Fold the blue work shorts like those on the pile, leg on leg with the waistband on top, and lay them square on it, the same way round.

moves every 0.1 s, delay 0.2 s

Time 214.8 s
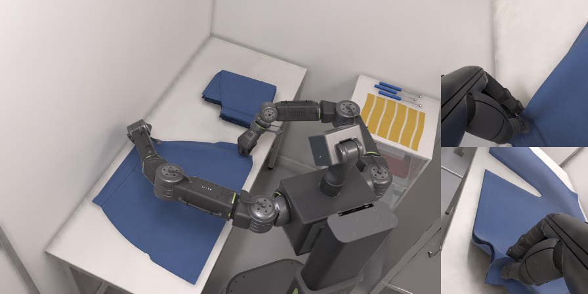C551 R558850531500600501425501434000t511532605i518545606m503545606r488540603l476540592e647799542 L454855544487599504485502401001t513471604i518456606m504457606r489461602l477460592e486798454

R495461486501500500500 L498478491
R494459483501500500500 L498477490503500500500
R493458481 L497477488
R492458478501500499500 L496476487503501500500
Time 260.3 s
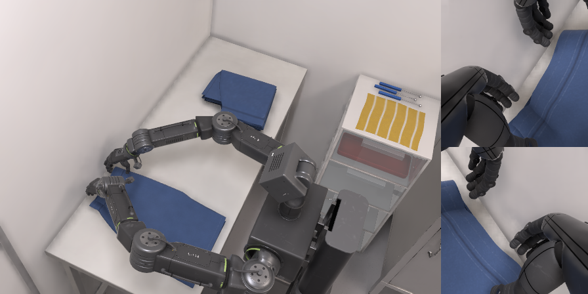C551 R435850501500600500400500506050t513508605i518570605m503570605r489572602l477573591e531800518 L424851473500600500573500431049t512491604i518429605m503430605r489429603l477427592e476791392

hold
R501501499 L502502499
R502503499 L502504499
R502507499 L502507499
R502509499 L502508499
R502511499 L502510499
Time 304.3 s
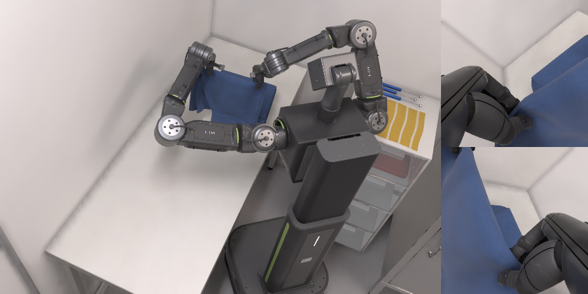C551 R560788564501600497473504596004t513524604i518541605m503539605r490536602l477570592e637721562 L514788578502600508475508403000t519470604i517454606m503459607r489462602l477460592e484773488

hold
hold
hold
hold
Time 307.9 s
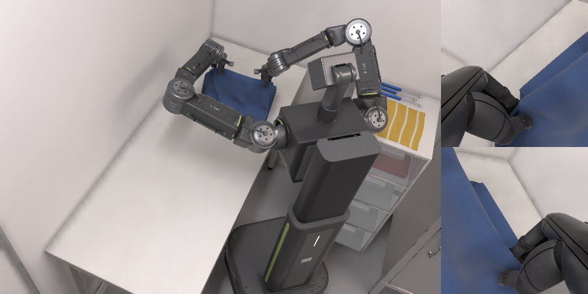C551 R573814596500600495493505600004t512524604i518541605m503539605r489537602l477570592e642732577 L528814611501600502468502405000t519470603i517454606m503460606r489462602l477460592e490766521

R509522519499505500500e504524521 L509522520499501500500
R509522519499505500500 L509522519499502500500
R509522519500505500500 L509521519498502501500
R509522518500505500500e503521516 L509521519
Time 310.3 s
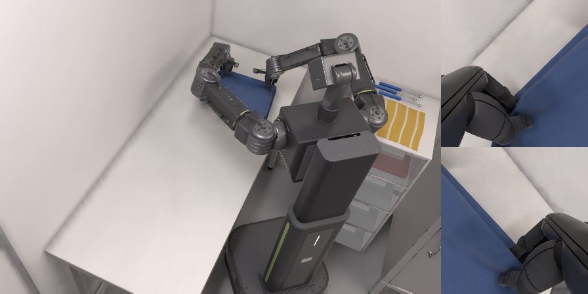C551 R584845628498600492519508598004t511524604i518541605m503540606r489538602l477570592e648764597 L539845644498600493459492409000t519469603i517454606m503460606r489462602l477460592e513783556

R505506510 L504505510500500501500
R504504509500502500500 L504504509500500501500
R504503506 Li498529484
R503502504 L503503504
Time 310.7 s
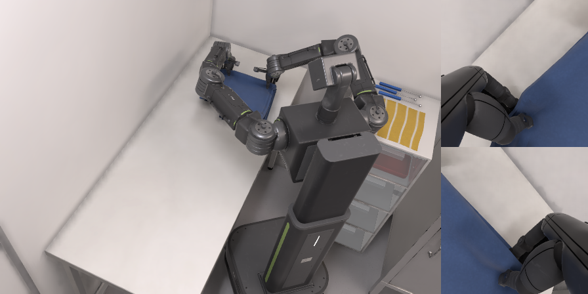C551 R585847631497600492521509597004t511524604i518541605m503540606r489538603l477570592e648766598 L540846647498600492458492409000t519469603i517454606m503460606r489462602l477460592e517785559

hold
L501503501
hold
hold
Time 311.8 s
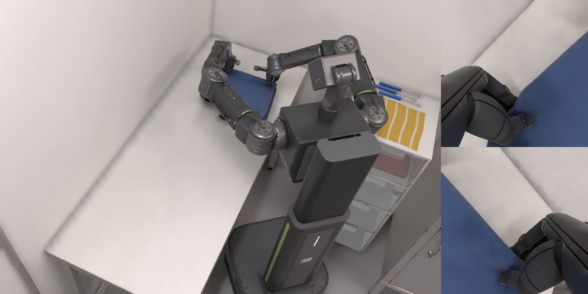C551 R586847633497600491522509597018t512523604i518552607m503556607r488558605l477575592e649767598 L540847649497600492458491409017t516473604i517444607m503443608r487440605l473440595e519786560

R502496502t501480497i500512498m500510499r501508498 L502496501t497523496i500488498r502491498l502490497
R502497501t501488496i500502499 L502497502t499509498i500498499m500497499
R502498502t500501500m500501500 L502498502t501497501
R502499503t499507501 L502498503t501493501r500499500
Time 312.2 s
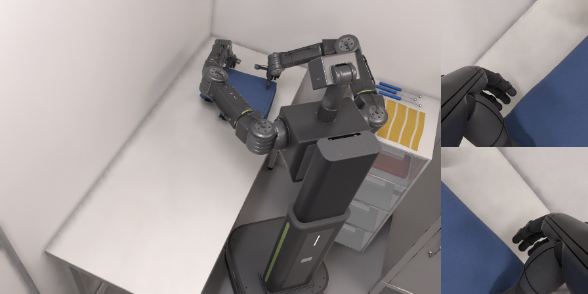C551 R586846634497600492522509597072t513494603i518579605m503578606r489578602l477578591e649766598 L541846650497600492458492409072t511507603i517421605m504423605r490423602l476422591e520786561

R502499503t499508502 L503498503t501494501
R502499503
R502499503 L502499502
R502499503 L502499502
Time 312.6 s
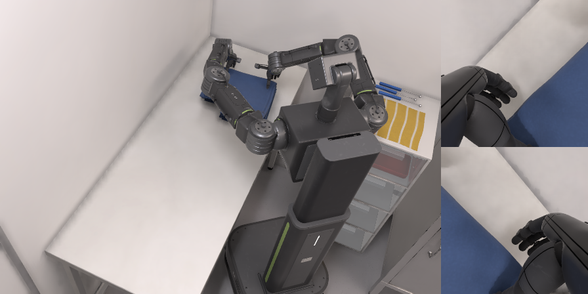C551 R587846635497600492522509597065t512500604i518578605m503578605r489578602l477578591e649766598 L541846651497600492458492409065t512500604i517422605m504422605r490422602l477421590e521786562

R502499503 L502499503
R502499503 L502499502
R502499503 L503498502
R502499503 L502498502
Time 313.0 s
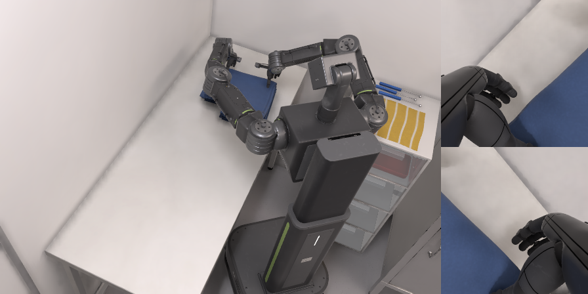C551 R587846636497600492522509597064t512501604i518578605m503578605r489578602l477578591e650767598 L542846652497600492459492409065t512499604i517422605m504422605r490422602l477421590e523787563

R502499503 L502498502
R502499503 L502499502
R502499503 L502499502
R502499503 L503499502
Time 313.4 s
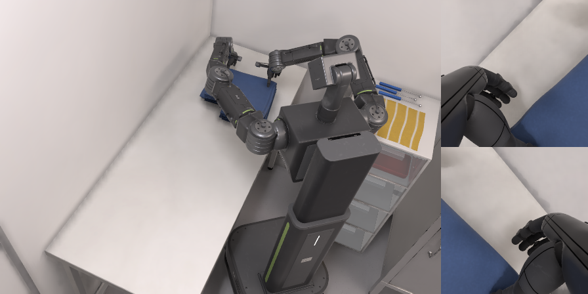C551 R588845638497600492522509597064t512501604i518578605m503578605r489578602l477578591e650767598 L542845654497600492459492409065t512499604i517422605m504422605r490422602l477421590e525787564

R502499502 L502499502
R502498501 L502498501
R501494501 L501494500
R501490500 L502490499
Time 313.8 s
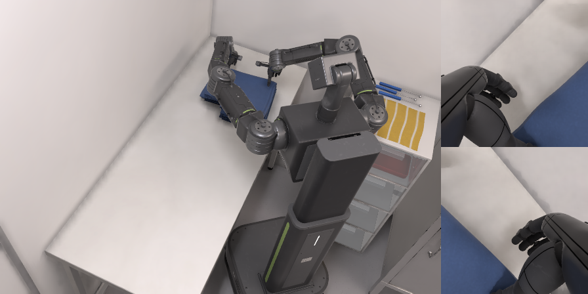C551 R588845639497600492522509597064t512501604i518578605m503578605r489578602l477578591e650767598 L542845655497600492459492409065t512499604i517422605m504422605r490422602l477421590e527788565

R500486500 L502485499
R501483499e501489497 L501482498
R501480499 L500479498
R501477498500499500500e500490498 L499477497e499486500
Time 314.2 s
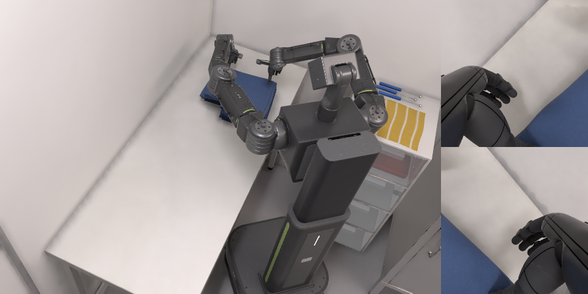C551 R588843639497600492522509597064t512501604i518578605m503578605r489578602l477578591e651766598 L543843655497600492459492409065t512499604i517422605m504422605r490422602l477421590e527787565

R500476495501496500500e506488497 L498475495
R501475493502492500500e509487497 L496475493501500499500
R501476490502489500500e512485496 L494475490502501499500
R502476487503487500500 L491476487503501499500
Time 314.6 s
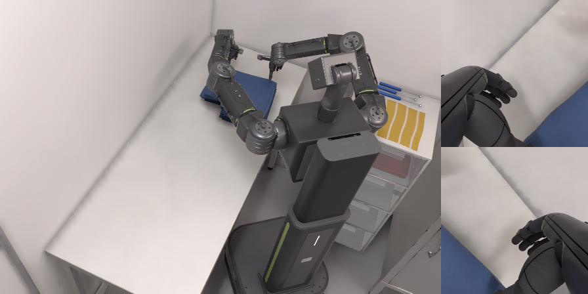C551 R588836639497600492520508598064t512501604i518578605m503578605r489578602l477578591e652762597 L542836655497600492458492409065t512499604i517422605m504422605r490422602l477421590e526782564

R502477483503487500500 L488477485503501499500
R502478481503487500500 L486478483
R502479479502487499500 L485479481502500499500
R502481478502487499500 L485480480502500499500
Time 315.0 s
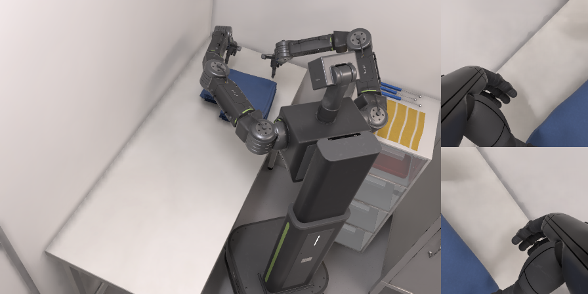C551 R589829635498600495507505600064t512501604i518578605m503578605r489578602l477578591e656757596 L539829651498600495458495410065t512499604i517422605m504422605r490422602l477421590e520777560

R502482477502488499500 L484482480502500499500
R503484477502488500500 L484484481502501499500
R503485479502489500500 L485486482502501499500
R503487480501490500500e510489494 L486487483
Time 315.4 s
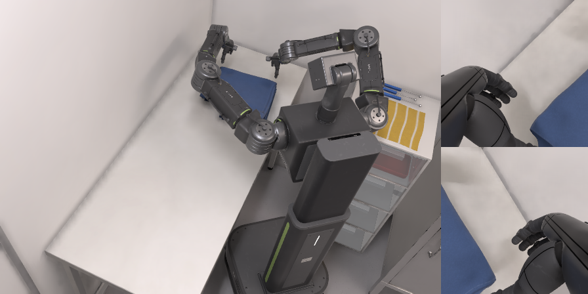C551 R589822628500600498492502600064t512501604i518578605m503578605r489578602l477578591e663751594 L534822645499600498457498410065t512499604i517422605m504422605r490422602l477421590e510773552

R502489483501492500500 L488489485501500499500
R502491485501493500500 L490491487501500499500
R501494489 L493494491
hold
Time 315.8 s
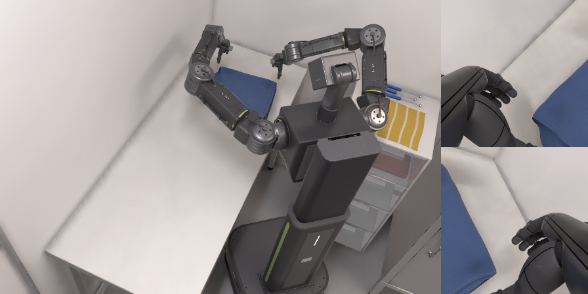C551 R590819622500600500482500598064t512501604i518578605m503578605r489578602l477578591e666748592 L530819641500600500457500410065t512499604i517422605m504422605r490422602l477421590e505772547

hold
hold
hold
hold
hold
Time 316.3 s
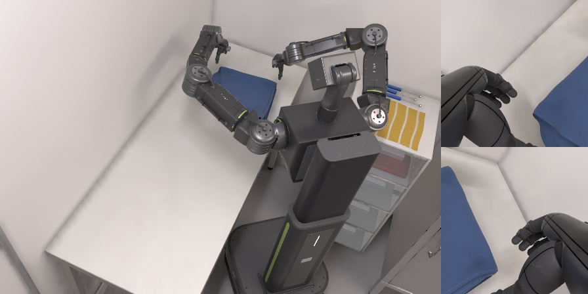C551 R590818621500600500480500598064t512501604i518578605m503578605r489578602l477578591e666747592 L529818640500600500457500410065t512499604i517422605m504422605r490422602l477421590e504772546

R502499499
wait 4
R501498497t500495500i500505501m500505500r500505500l500505498 L500496494500499500500t500504500i500495500m500495500r500495500l500496498
R502496495500499500500t500490499i500507501m500511500r500509500l500507497 L498493490500498500500t500510499i500493500m500490500r500492500l500493496
R503493493500498500500t500490499i500507500m500511500r501509500l500507497 L496489485t500510499i500490499m500489500r500489500
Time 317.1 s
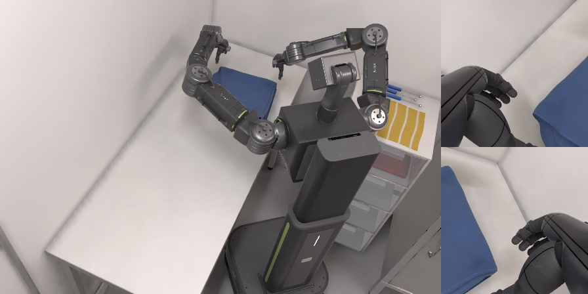C551 R590818621500600500480500598064t512501604i518578605m503578605r489578603l477578591e667747592 L529818640500600500457500410065t512500604i517422605m504422605r490422602l477421590e503772546

R503492491t500493499i500506499r500507499l500506497 L495488482500497500500r500493500l500494497e491489487
R503491489500497500500 L495486480500496500500l499494497e490489485
R503490489500497500500 L494485479500496500500e489489482
R504489488500497500500r500501500 L494484477500496500500
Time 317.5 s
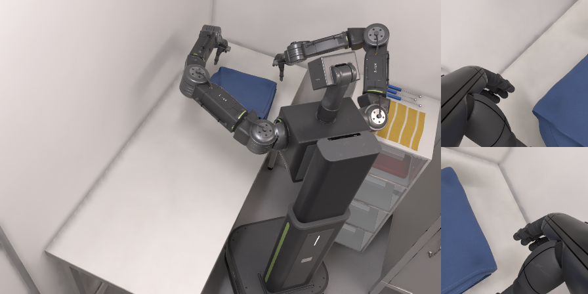C551 R591816619500600500478500598081t512490603i518587605m503589606r489588602l477586587e668746591 L527815635500600500459500409081t512510603i517411604m503411605r489410602l477415588e500769541

R504488487500497500500 L493483475500496500500
R505487486500496500500 L493482472500495500500
R505486485500496500500 L492481470500494500500
R505486484500496500500 L492481468499494500500
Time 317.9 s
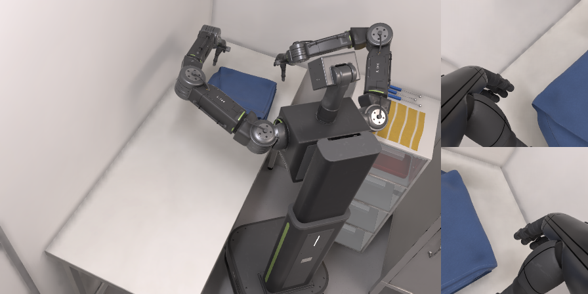C551 R592813616500600500475500597081t512489603i518587605m503590606r489590602l477588586e671744589 L525810629500600501464501407081t512510603i517411604m503410605r489410602l476412586e496766534

R505486484500496500500 L492481467499494500500
R505486483500496500500 L492481466499494500500
R506486482500495500500 L492482465499494500500e489494470
R506485482500495500500 L493482464500494500500
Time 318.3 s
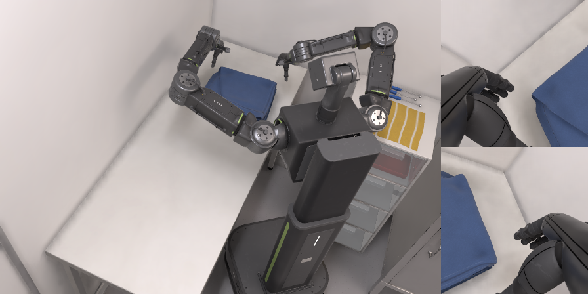C551 R593809611499600500471500596081t512489603i518587605m503590606r489590602l477588586e674742587 L523805619500600501470501405081t512510603i517411604m503410605r489410602l476412586e492764524

R506485482500495500500 L494483463500494500500
R506485481500496500500 L495484462500493500500
R506486481500496499500e508491491 L495486461499493500500
R507486481500496499500e508491491 L495487460499493500500
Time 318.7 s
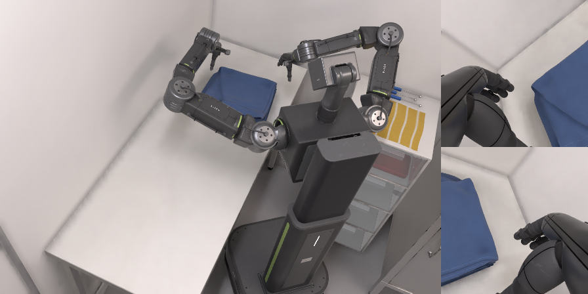C551 R595804606499600500466499594081t512489603i518587605m503590606r489590602l477588586e677740585 L520799608500600501476501403081t512510603i517411604m503410605r489410602l476412586e488763514

R507487481500496500500e509492491 L496488460499493500500
R507487481500496500500 L497489460499493500500
R507488481499496500500 L498491461499494500500
R507488482499496500500 L498492462499494500500
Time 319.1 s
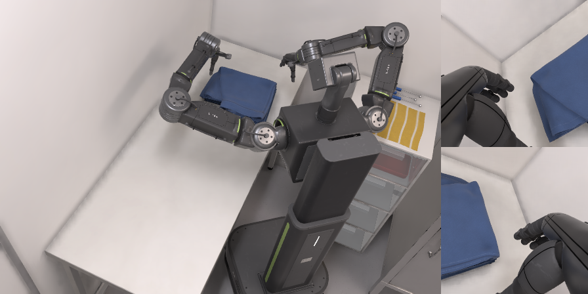C551 R596800600500600501462499592081t512489603i518587605m503590606r489590602l477588586e680737582 L519795596500600501484501401081t512510603i517411604m503410605r489410602l476412586e486765503

R506489482499496500500 L498493463499494500500
R506490483500496500500 L498493465499494500500
R506490484500496500500 L499494466499495500500
R506491485 L500494468499495500500
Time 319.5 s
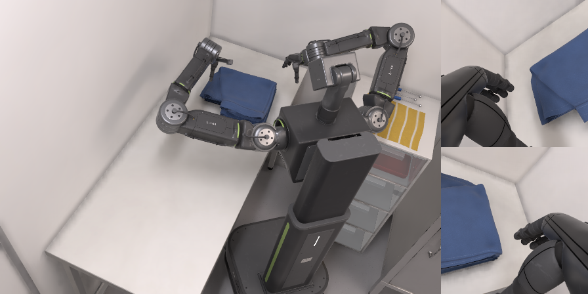C551 R598797594500600500458500591081t512489603i518587605m503590606r489590602l477588586e683736580 L518793584500600501491501400081t512510603i517411604m503410605r489410602l476412586e484769494

R505491486500497500500 L500495470500495500500
R505493487 L500495472500496500500
R505493488500497500500 L500496475499496500500
R505494489 L500496477499497500500
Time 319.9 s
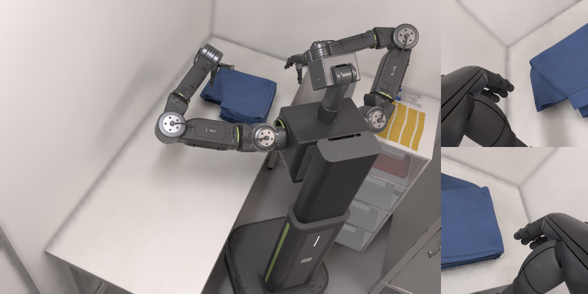C551 R600794590500600500455500589081t512489603i518587605m503590606r489590602l477588586e685735579 L518792575500600501497501400081t512510603i517411604m503410605r489410602l476412586e484774487

R504495490500498500500 L500497481499497500500
R503496493 L501497487
L501498492
hold
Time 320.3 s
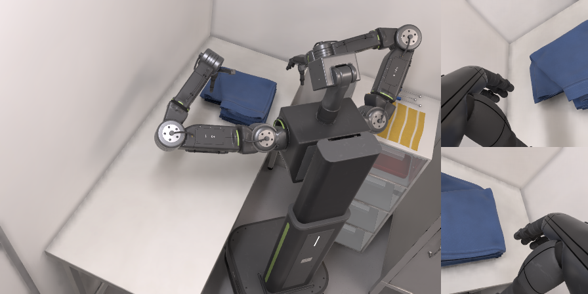C551 R601792587500600500453500588081t512489603i518587605m503590606r489590602l477588586e687735577 L517791568500600501500501400081t512510603i517411604m503410605r489410602l476412586e484777483

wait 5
L502499500
hold
hold
hold
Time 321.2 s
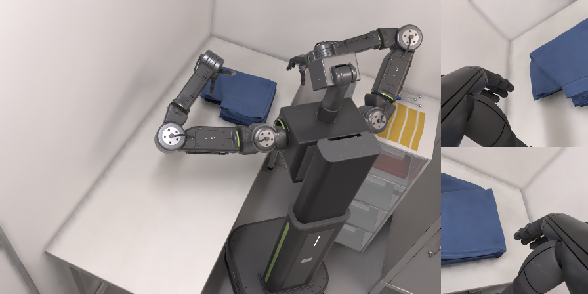C551 R601792586500600500452500588081t512489603i518587605m503590606r489590602l477588586e687735577 L517790567500600500501500400081t512510603i517411604m503410605r489410602l476412586e484777483

hold
hold
hold
hold
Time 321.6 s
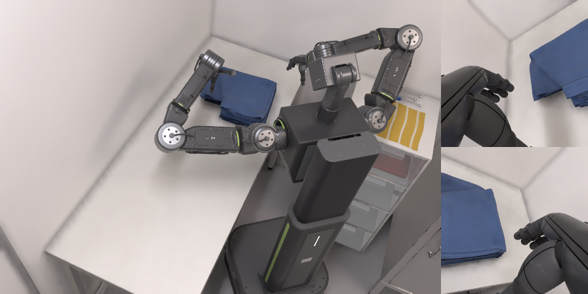C551 R601792586500600500452500588081t512489603i518587605m503590606r489590602l477588586e687735577 L517790567500600500501500400081t512510603i517411604m503410605r489410602l476412586e484777483

hold
hold
hold
hold
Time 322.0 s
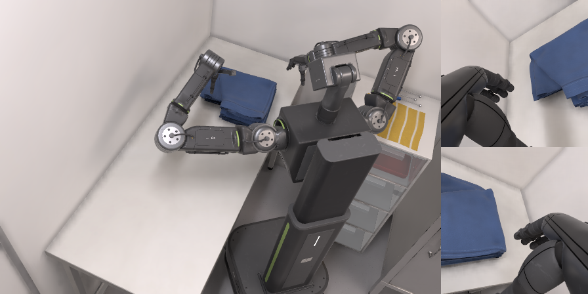C551 R601792586500600500452500588081t512489603i518587605m503590606r489590602l477588586e687735577 L517790567500600500501500400081t512510603i517411604m503410605r489410602l476412586e484777483

done
